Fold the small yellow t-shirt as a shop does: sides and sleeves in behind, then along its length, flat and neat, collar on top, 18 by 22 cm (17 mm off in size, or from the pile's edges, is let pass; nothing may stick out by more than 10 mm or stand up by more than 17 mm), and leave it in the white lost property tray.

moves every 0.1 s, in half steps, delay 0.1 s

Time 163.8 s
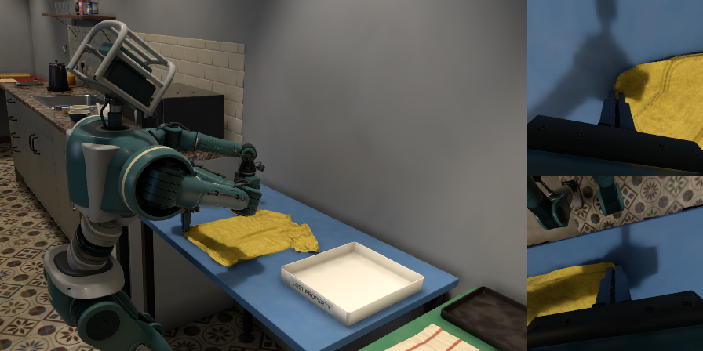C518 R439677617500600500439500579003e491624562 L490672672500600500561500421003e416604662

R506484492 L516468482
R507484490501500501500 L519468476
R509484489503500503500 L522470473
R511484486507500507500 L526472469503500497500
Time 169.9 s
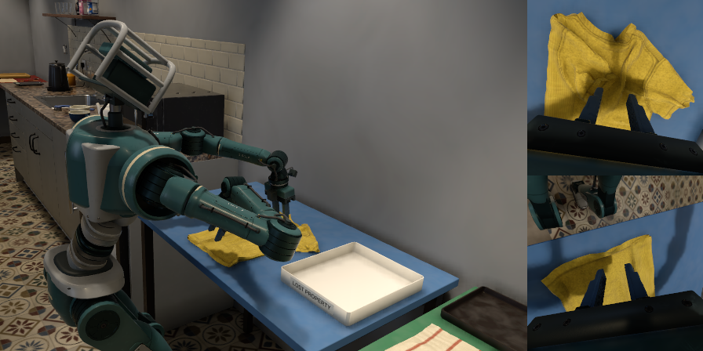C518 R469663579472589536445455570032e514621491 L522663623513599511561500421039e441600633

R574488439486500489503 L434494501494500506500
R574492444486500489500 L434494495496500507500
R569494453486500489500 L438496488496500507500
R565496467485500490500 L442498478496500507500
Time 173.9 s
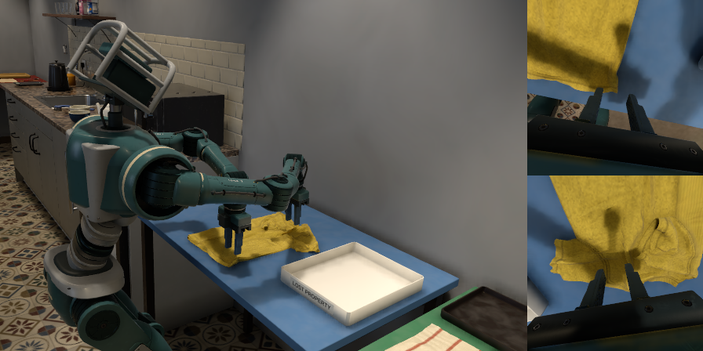C518 R531665619505600506439498579033e512610540 L484665560499600500561500421039e445599624

R471504542e483496534
R490502515e496486513
Re504476501
R491504514
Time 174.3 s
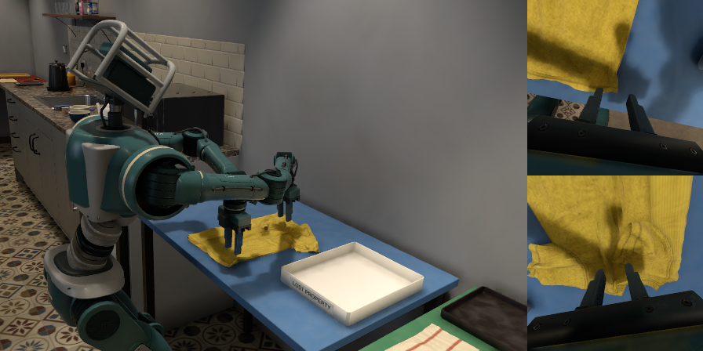C518 R525666626507599508439498579033e508609548 L484665560499600500561500421039e445599624

R474508536501500499500
R470510541503500497500e478494535
R484504521e491474520
R497500503e501462507
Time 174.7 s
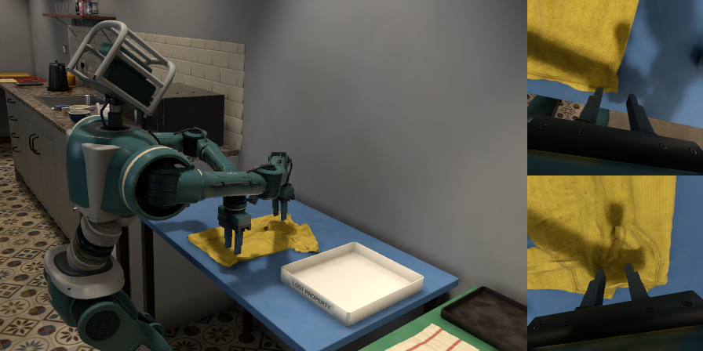C518 R521668632509599509439498579033e505607553 L483665561499600500561500421039e445599624

Re503464503
Re500464506
R499500501e494462508 Le500502500
Re491462511 Le500498500
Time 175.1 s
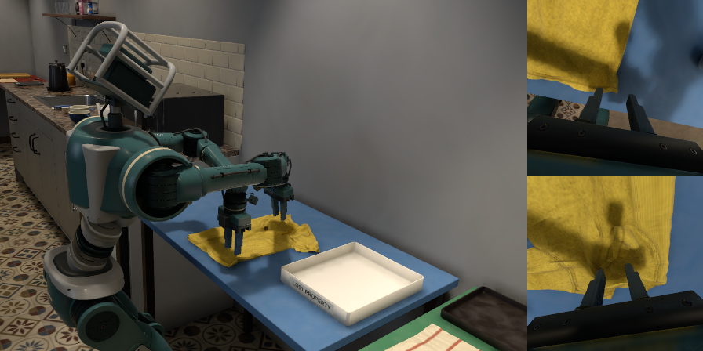C518 R521668632509599509439498579033e505599554 L483665560499600500561500421039e445600624

R496502504499500501497e487470513
R488506517500500500500e483490522
R480506528e478502527
R478510527501500499500e480506522
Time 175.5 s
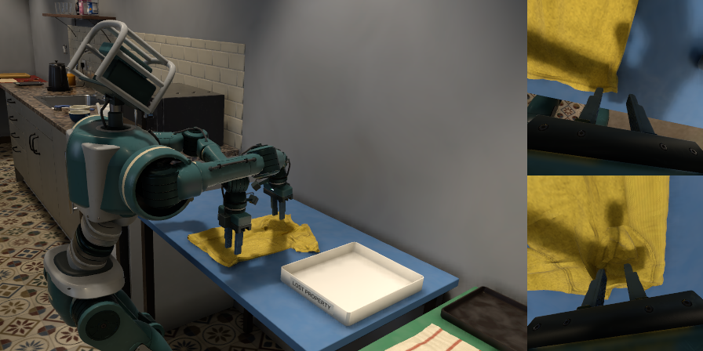C518 R520668635509599510439498579030e503594557 L484665560499600500561500421039e445599624

R487506518e486502517
R496500510e491498508
hold
hold
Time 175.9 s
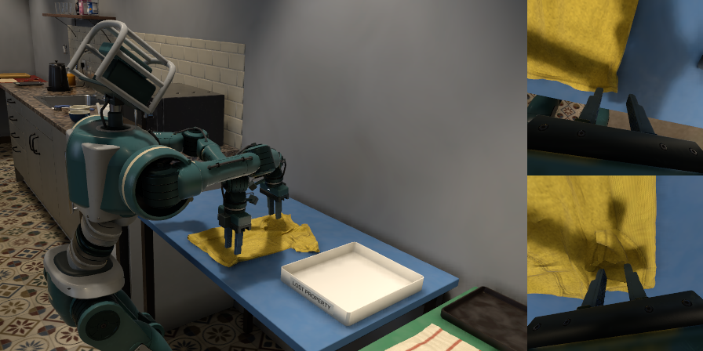C518 R517669638510599510439498579030e499594561 L483665560499600500561500421039e445599624

hold
R499500499500502500500
R497500500500504500500e497494506
Re494488506 L501500499
Re491482508
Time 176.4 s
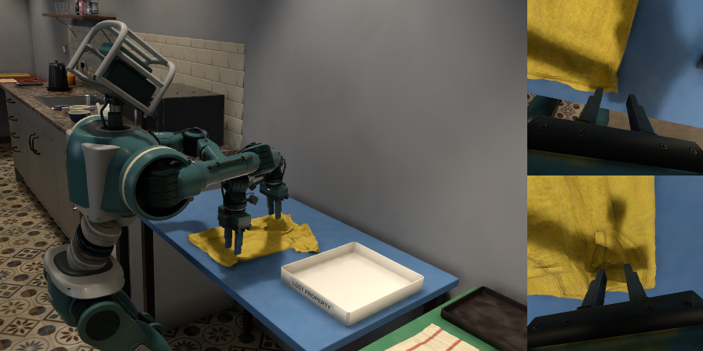C518 R517669638510599510440498580030e499594561 L484665560499600500561500421039e445599624

R500500500499500501503 L500500500
R499500501499504501500e490492510 L500500500
R496502501500510503500e493494507 L501502499
R497500503500510503500
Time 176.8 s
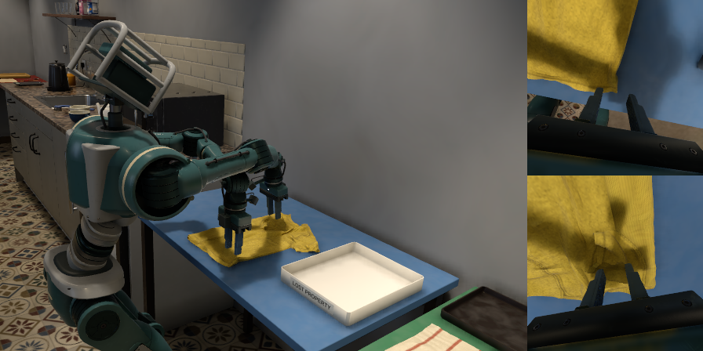C518 R517669638509599509442498581033e497591563 L484665560499600500561500421039e445599624

Re491494508
R500502500
R500500500500504500504e493490507 L499502499
R496502501497512503500e490502507 L500504497
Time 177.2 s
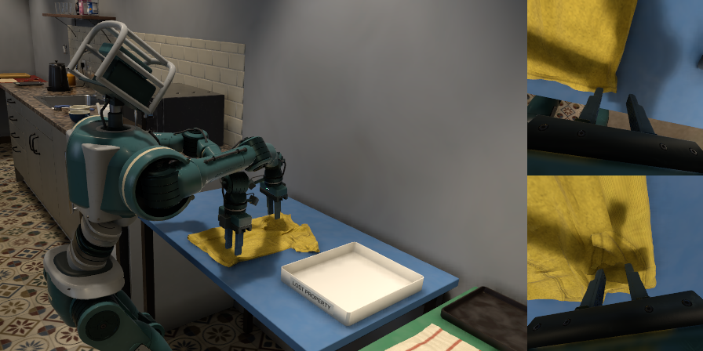C518 R516669638508599509445497583033e496590564 L484665560499600500561500421039e445599624

R494502503497514503500 L500506497
R496502501497510503500e487500513 L500504500
L500502500
R499500501500502500504e490490507 L500502500
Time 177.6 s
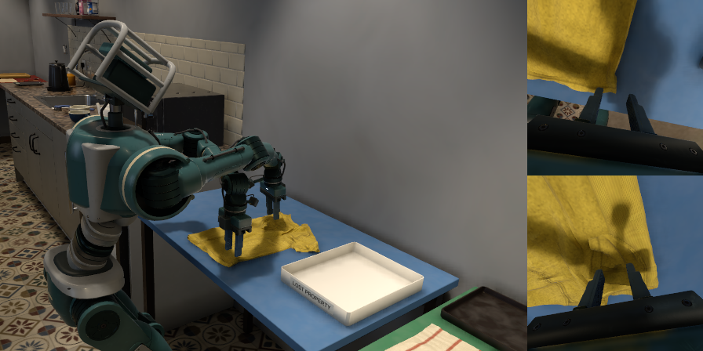C518 R516669639507600507451498587037e494590566 L484666560499600500561500421039e446600624

R496502501499510501500e493502507 L501506499
R494504503497516503500 L500510497
R496504501499514504500 L500508497e497538500
Le491564506
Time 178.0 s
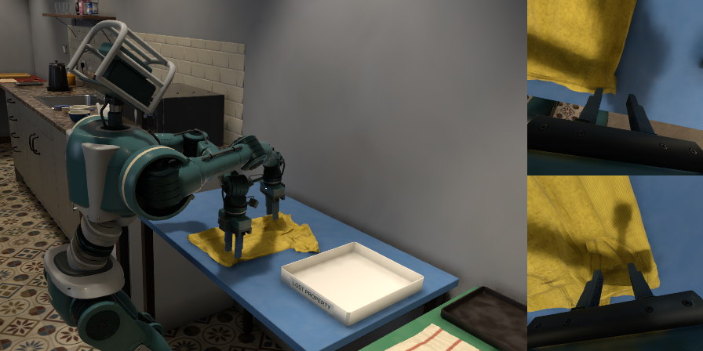C518 R515670639506600505458498591041e492590567 L484667559499600500561500421039e446600623

L500502500e489574503
Le489570494
L499500499e486572489
Le485570484
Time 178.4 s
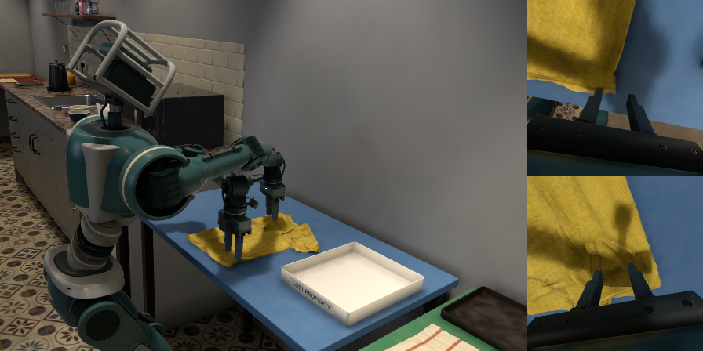C518 R515670639506600505459498591041e492591568 L484668559499600500561500421039e444614623

R500502500500504500504 L499504499e486558483
R497504503497514503500 L499514499e489538489
R494508503496522504508 L500522497
R494512503496526507500 L501526499
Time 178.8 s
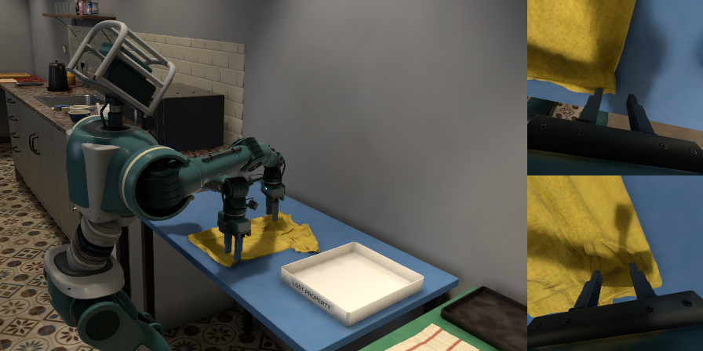C518 R514670639505600504465498594049e491592568 L484669559499600500562500421039e441626620

R497512500497524506503 L501524499
R497512500497524506500 L500522497
R497510500496520504500 L499518499e493516496
R499506501 L500512500e487534487
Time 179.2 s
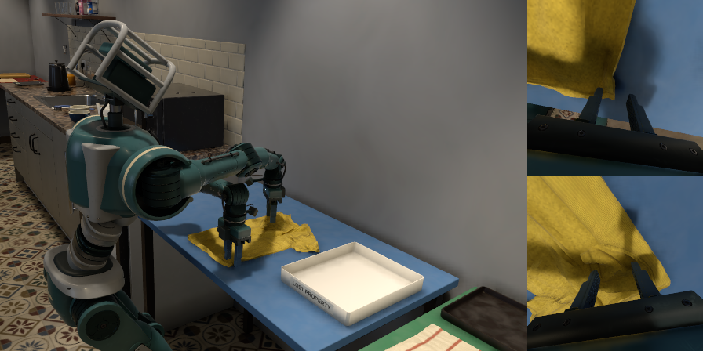C518 R514673639501600501482499598052e489597570 L484674559499600500562500421039e440628620

L500504500e482548479
Le479552473
Le479548467
R500500500 L499500499e478546466
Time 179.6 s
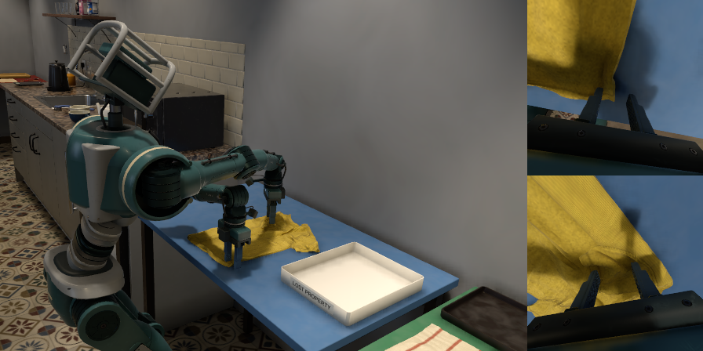C518 R514673639500600500485500599052e487599572 L484675559499600500562500421039e437636616

R500510500 L499506499e483530477
R500520500500502500500 L500514500e493510496
R500524500 L500516500e497504500
R500520500500502500500 L500512500e496508499
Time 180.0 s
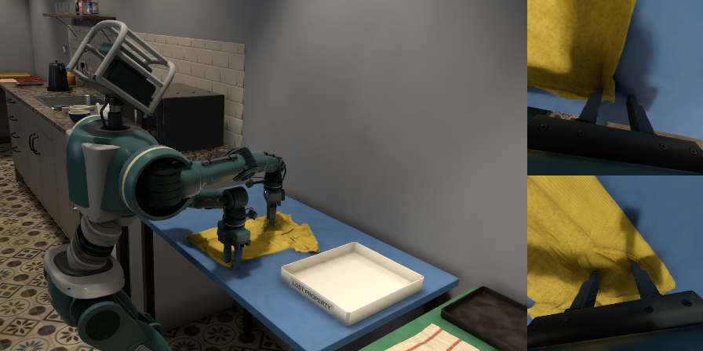C518 R514676639500600500486500599052e487601572 L484677559499600500562500421039e434642611

R500512500 L500506500e496508496
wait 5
R500502500
hold
hold
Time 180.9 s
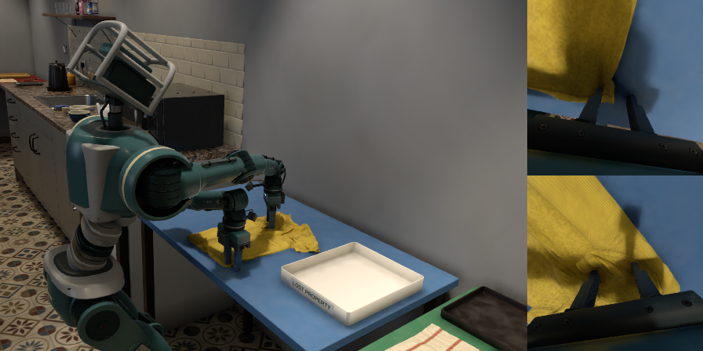C518 R514678639501600500486500599052e486603572 L484678559499600500562500421039e433644611

hold
hold
hold
R500502500
L500504500
R500504500
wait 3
R500504497500500500506 L499502501500500500490
R501504496 L496502504
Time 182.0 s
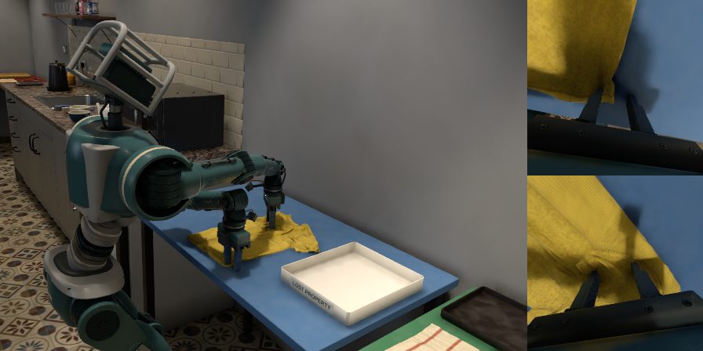C518 R514678639501600500486500599052e486603572 L484678559499600500562500421039e433643611

R502502493500500500510 L494504508500500500480
R502504493 L494504508
R502504493501500501506 L494502508499500499489
R502504493 L494504508
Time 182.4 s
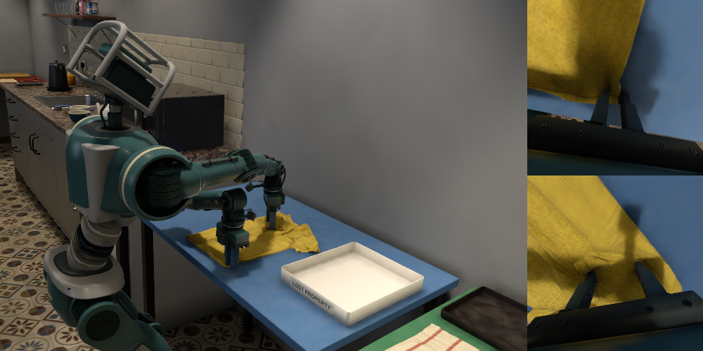C518 R514678638501600500486500599063e488602571 L483678560500600500562500421019e433644612

R500504492499500501506 L494504508500500500495
R500504492 L494504508501500501495
R502504493 L494504508
hold
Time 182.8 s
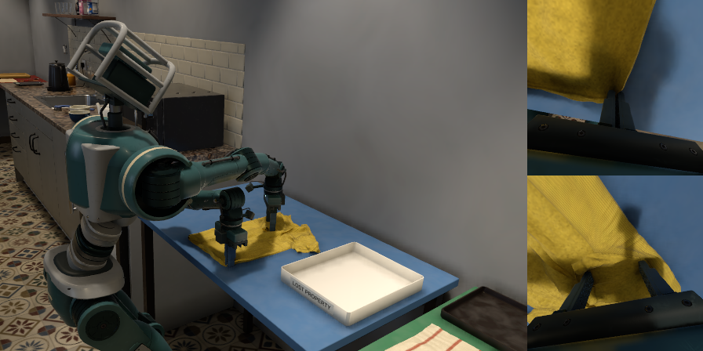C518 R514678637500600500486500599074e490600570 L482678562500600500562500421003e432645614

hold
hold
hold
R501498499
R501488499
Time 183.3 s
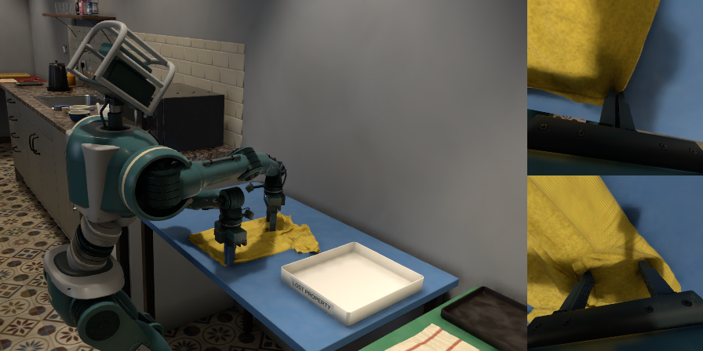C518 R514678637500600500486500599074e490600569 L481678562500600500562500421003e431645614

R503472497e516480487
R503460497500500500497e519478482
R506462492500496500500e521478479 L500504500500500500500
R513472485500490500493e524482476
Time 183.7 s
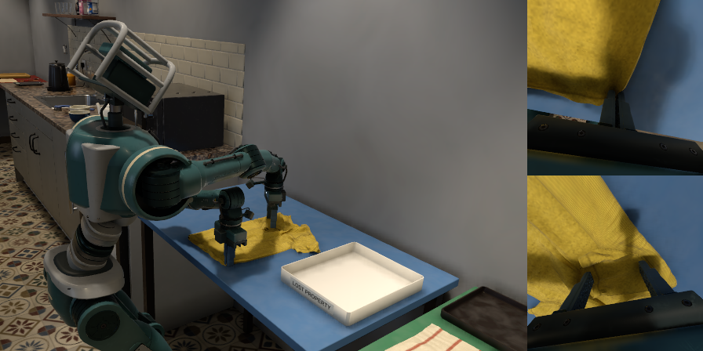C518 R514674636500600500486500599072e493597567 L481678562500600500562500421003e431645614

R526476466500484500500
R537478450500478500494
R549482433500476500500
R555488424500476500494
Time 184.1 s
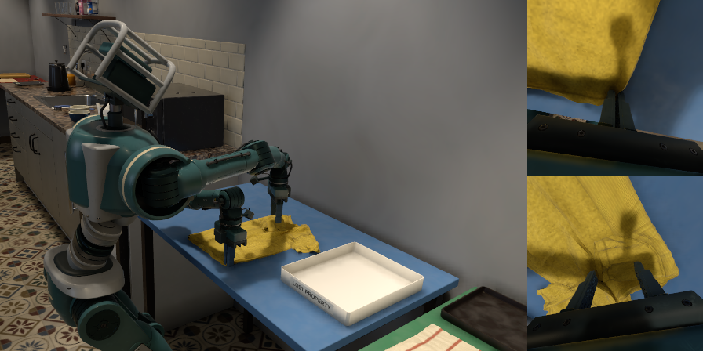C518 R519668630500600500475500597059e500591560 L481678562500600500562500421003e431645614

R558492424500478500500e543476430
R553496429500478500497e535482438
R552500430499480501500e529488444
R549502433499480501497
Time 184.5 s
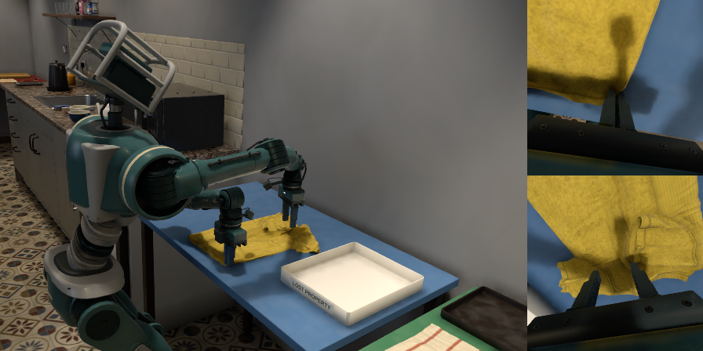C518 R530666614501600500460500592050e509586546 L481678562500600500562500421003e431645614

R549502436500482500500
R546504438500482500500
R542506445500484500500
R536508454500486500496
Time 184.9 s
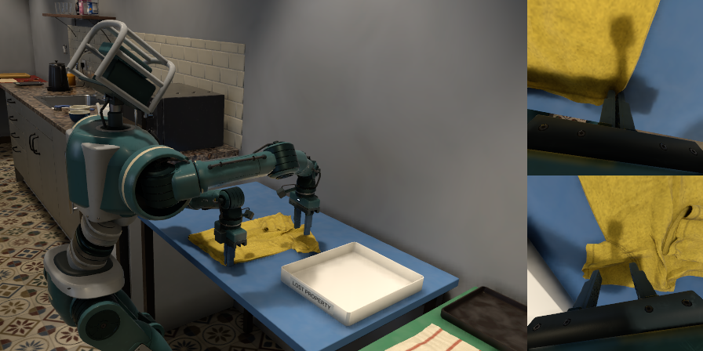C518 R540667601500600500448500585047e515586535 L481678562500600500562500421003e431645614

R530508459500488500500
R527508465500490500500e506500477
R520506475
R513504485500496500500
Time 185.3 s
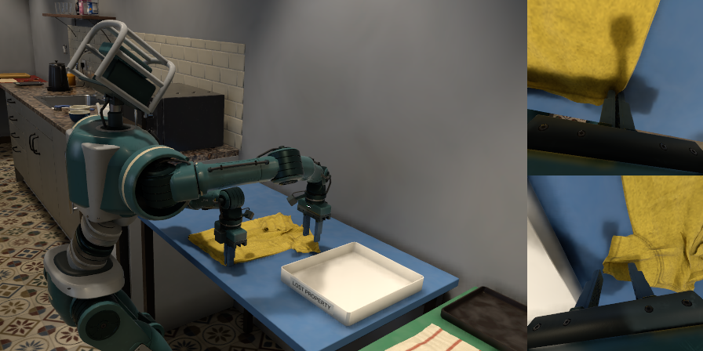C518 R547668592500600500440500580043e517587528 L481678562500600500562500421003e431645614

hold
hold
R500500500
hold
hold
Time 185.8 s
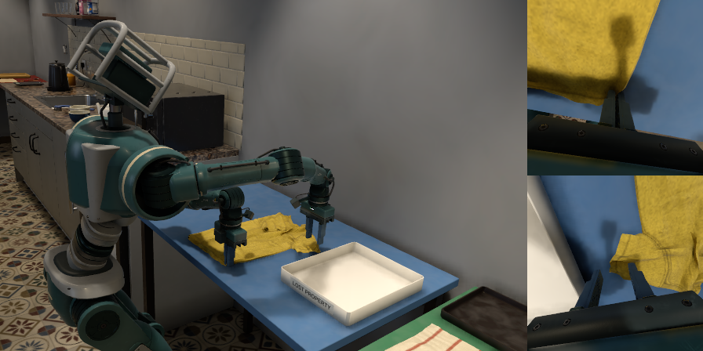C518 R549669590500600500439500579043e517587527 L481678562500600500562500421003e431645614

R500504500
R500508500
R499516499501500501500
R496520499
R494528497503500503500
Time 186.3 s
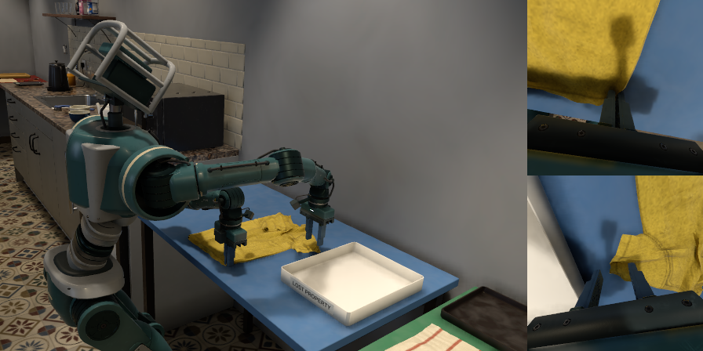C518 R549670590500600501439499579043e517588527 L481678562500600500562500421003e431645614

R494530497504500504500
R497530497
R497524497504502501500
R496518499
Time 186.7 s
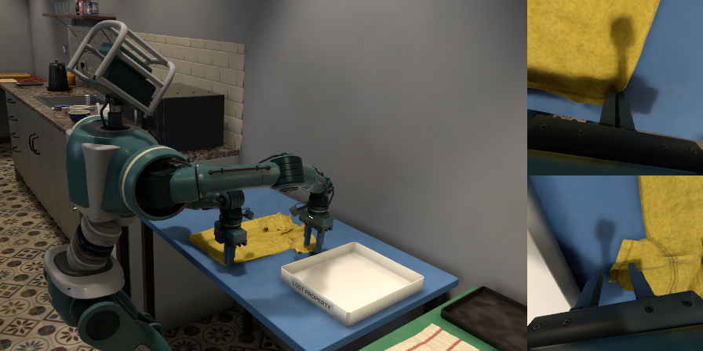C518 R547676589497600503439496579043e518592526 L481678562500600500562500421003e431645614

R499510499501500501500
R500506500
hold
hold
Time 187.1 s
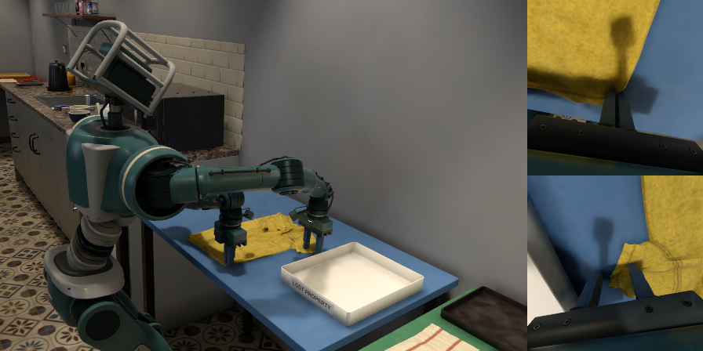C518 R547679589497600504439495579043e518593525 L481678562500600500562500421003e431645614

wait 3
R500504500
hold
R500506500
R501506501
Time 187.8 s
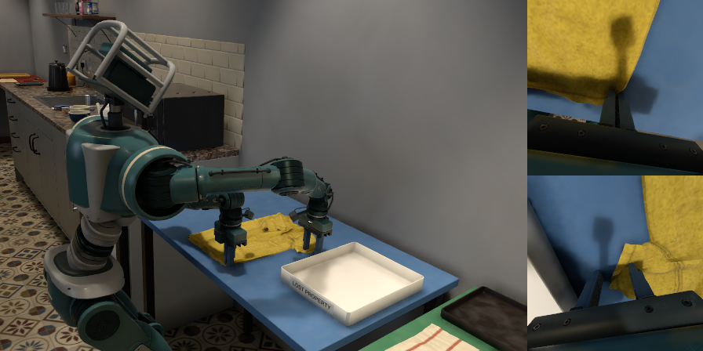C518 R547679589497600504439495579043e518593525 L481678562500600500562500421003e431645614

hold
hold
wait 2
R499504501500500500489
R496504504
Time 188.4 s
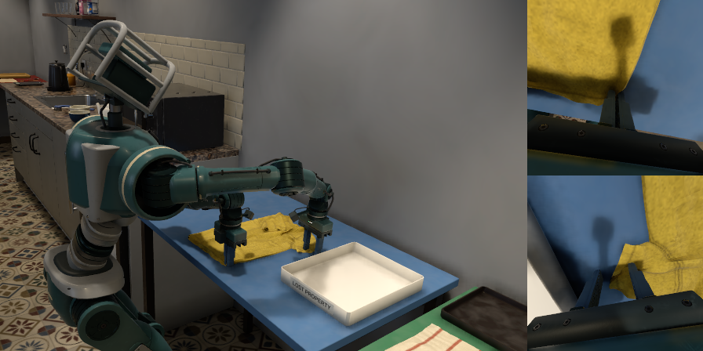C518 R547679589497600504439494579043e518594525 L481678562500600500562500421003e431645614

R493504507500500500480
R491504508
R493504507499500499490
R491504508499500499490
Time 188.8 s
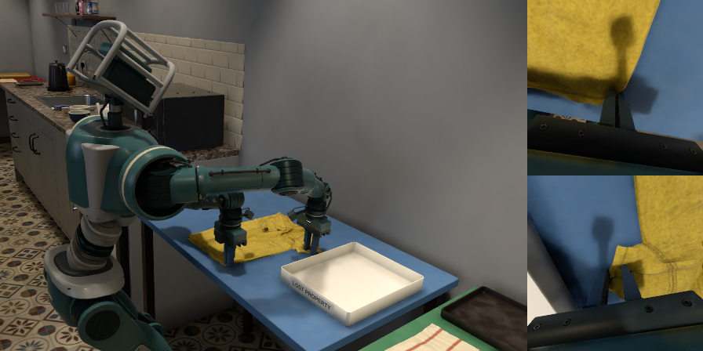C518 R546679591497600505439494579017e518594526 L481678562500600500562500421003e431645614

R493506507497500500493
R493504510499500501494
hold
R497506503
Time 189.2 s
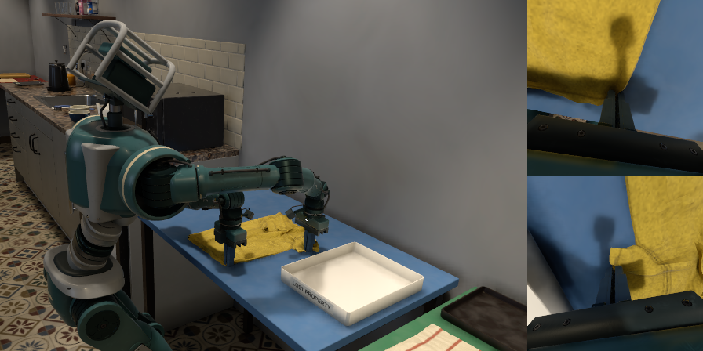C518 R544679593497600504439495579003e517594527 L481678562500600500562500421003e431645614

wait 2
R499502499
R500498497
R503496494
R507494493
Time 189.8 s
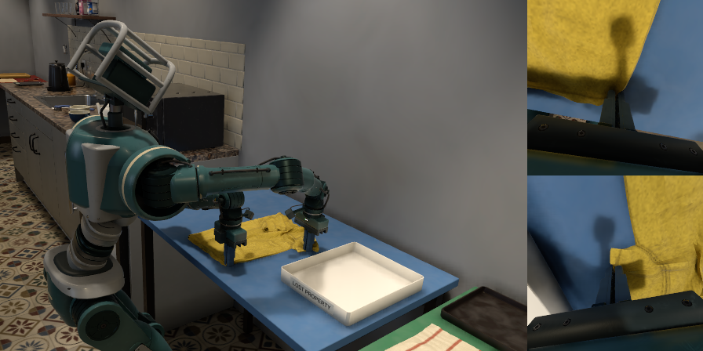C518 R544679592497600504439495579003e517593527 L481678562500600500562500421003e431645614

R509494492
R511496492
R510500490
R509500492
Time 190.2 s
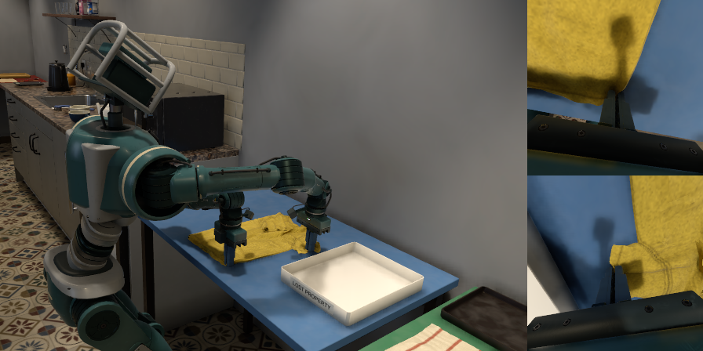C518 R546678591497600504439495579003e518593526 L481678562500600500562500421003e431645614

hold
hold
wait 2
R503502497
R506502494
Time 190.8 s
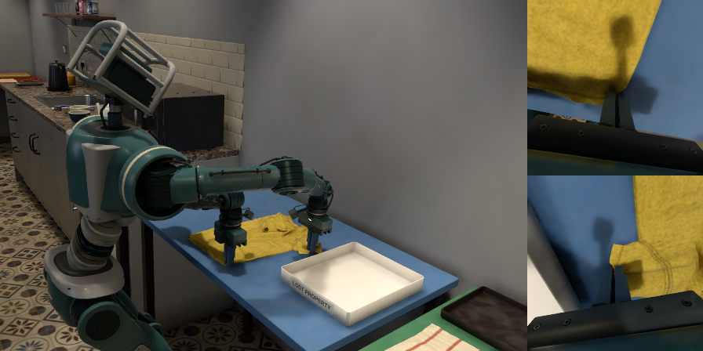C518 R547678590497600504439495579003e518593525 L481678562500600500562500421003e431645614

R507502490
R507500490
R507500490
R507500493
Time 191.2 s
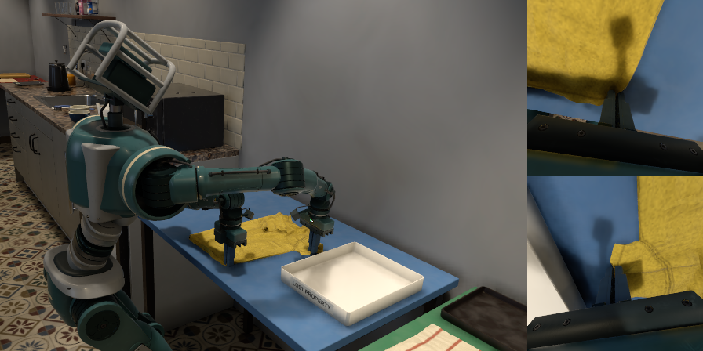C518 R548678588497600504439495579003e518593524 L481678562500600500562500421003e431645614

hold
hold
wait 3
R500492500 L500502503
R499484501 L500498503e504492510
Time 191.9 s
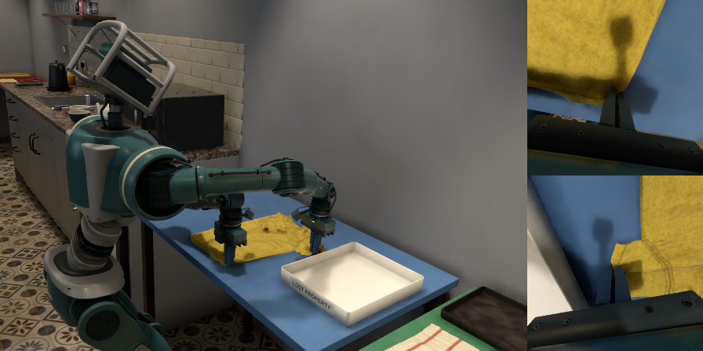C518 R549678587497600504439495579003e518594524 L481678562500600500562500421003e431645614

R497478503 L500496503e508486514
R497478506 L499492501e508484514
R496474507 L499490501e507484513
R493470510 L497490503e507484513
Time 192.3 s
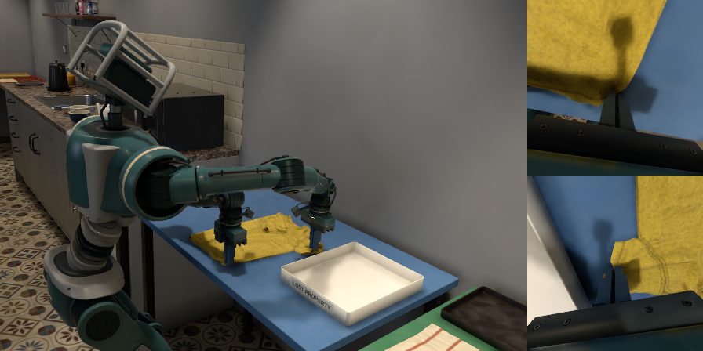C518 R548674588497600504439495579003e518592523 L481677562500600500562500421003e433643616

R489468514 L497488506e505486514
R486468520 L497488506e505486514
R481468524 L496488507e504486516
R477468528 L494488508e503486520
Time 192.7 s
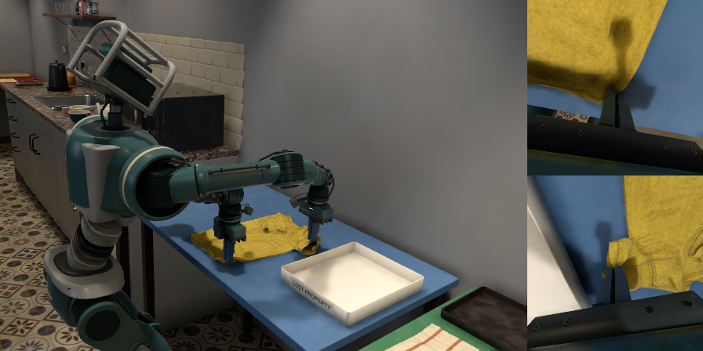C518 R546667591497600504439495579003e518588524 L481675563500600500562500421003e434639619

R473468535 L493488510494500497500e497490528
R468470539500500497500 L491488511489500491500e487496538
R465474545 L489488514485500490500e480500545
R463476548500500497500 L490490515485500490500e477500548
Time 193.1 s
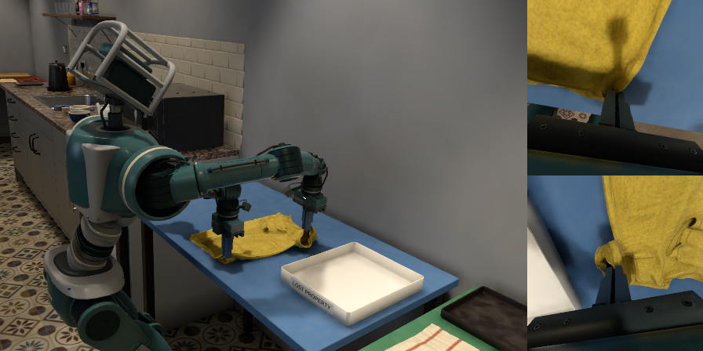C518 R541661597497600504439495579003e516584528 L479672565502600496561496421003e433637625

R461482552500500497500 L488492517486500489500e475496549
R458486555 L487492515486500489500e471502548
R457490556500500497500 L484494515483500488500
R457496556500500497500e477494548 L486498517483500488500
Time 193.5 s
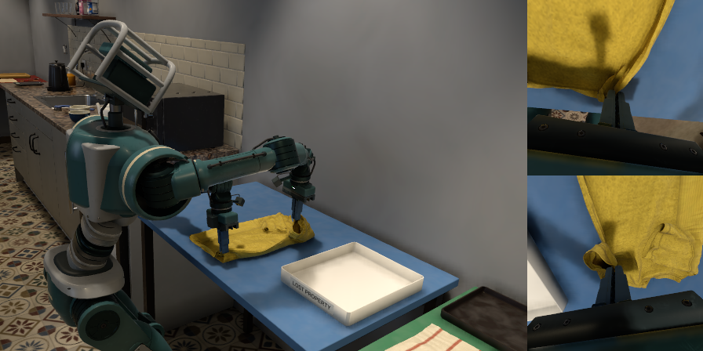C518 R533657608499600504439496579003e513582536 L477670569511598486560482422003e428637635

R457502556 L488498517483500488500
R458506555500500497500 L487500515486500489500
R458514555 L487502515486500489500
R461518549501500496500 L489504514485500490500
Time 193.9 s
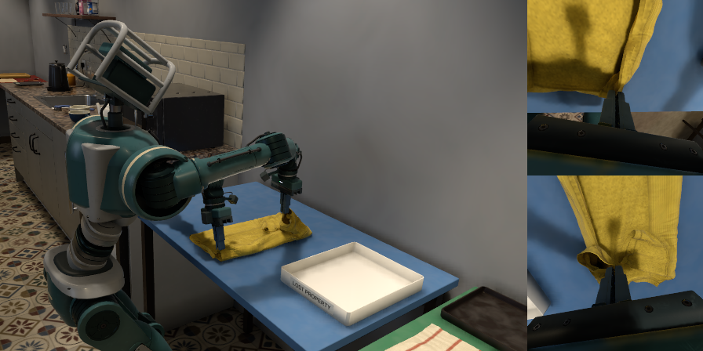C518 R524657620501600504439498579003e508582546 L474669572519595475558468425003e419641642

R463522545 L490506513485500490500
R468524542 L489508511486500489500
R474528536501500499500e474516539 L491508511486500489500
R476530532500498497500e474516534 L493508510487500490500
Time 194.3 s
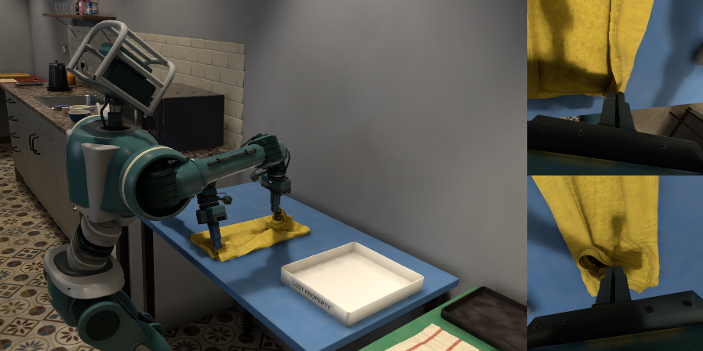C518 R516661629503600505439498579003e503586555 L471670575527590465555456429003e409645648

R480530525500500497500 L494508508487500490500
R484532521500500497500 L494510506487500490500
R490530515 L496510504489500491500
R490528513501500499500 L497510503490500493500
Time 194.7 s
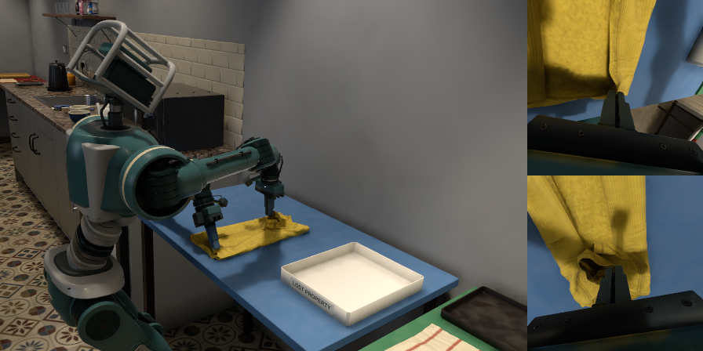C518 R512667635505600505439499579003e498590561 L470672577533584457552446434003e400647651

R494526508501500499500 L497510503490500493500
R494526506 L499508501490500493500
R497522503500500497500 L499508501492500494500
R499518501 L500506500493500496500
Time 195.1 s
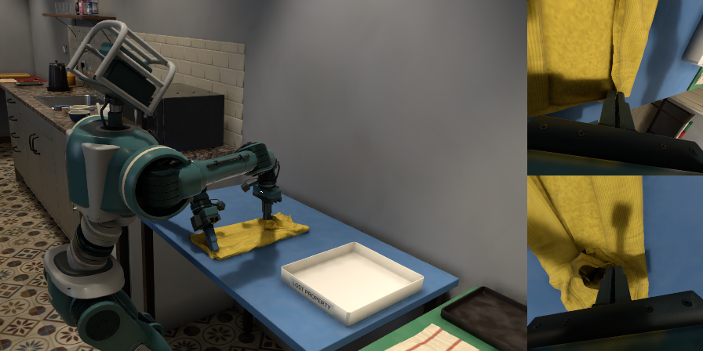C518 R510673637506600505438500579003e497594564 L470674577538579451549438438003e393649652

R501510501
R500504500 L500502500
hold
hold
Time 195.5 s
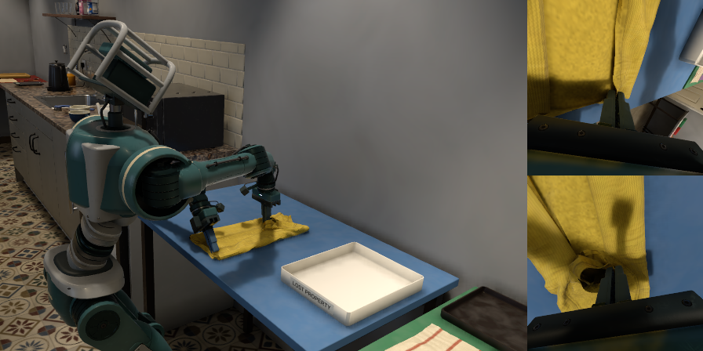C518 R510675637507600505439500579003e496596564 L470675577539576449547435440003e391650652

hold
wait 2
R500502500 L497498503
R500504503 L494498506
R499506504 L491498511
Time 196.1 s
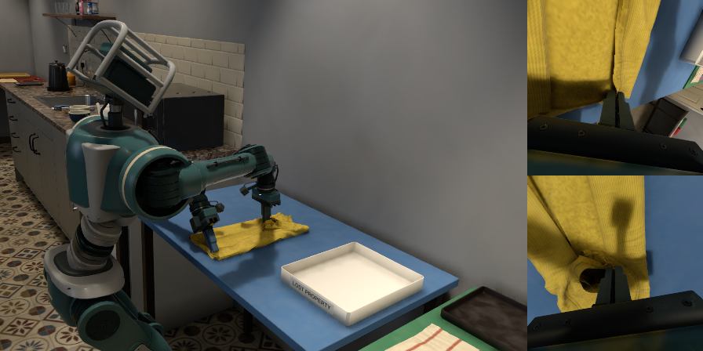C518 R510676637507600505439500579003e496596564 L469675578539577449547436440003e391650652

R496506504500500500509 L490498513
R494504506 L489500514
R493502507500500500519 L490502513
R493500510 L493504510
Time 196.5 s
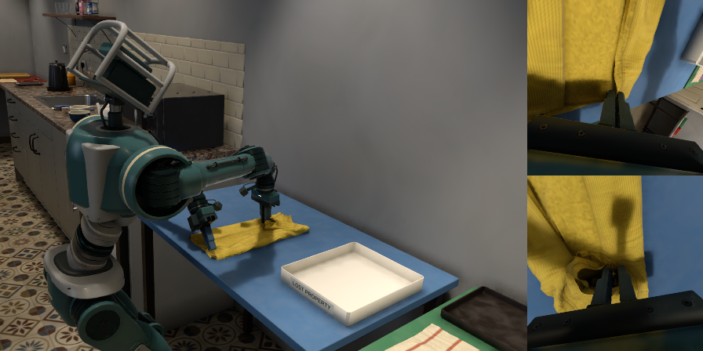C518 R509676639507600505439500579016e495597565 L467675580539577449547436440003e388649654

R493500510 L496504507
R494500508
L499500501
hold
